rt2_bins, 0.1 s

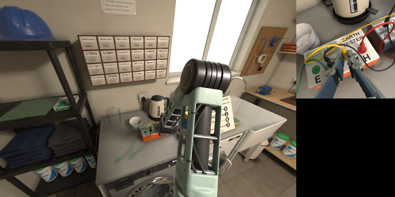R 543 -159 999, 68 -14 -72, -19 -98 1, 11. Base. Camera 5 104 1605, 82 -29 -49, -34 -94 0

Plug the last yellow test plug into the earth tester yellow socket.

0 128 128 126 128 128 128 255 128 128 128
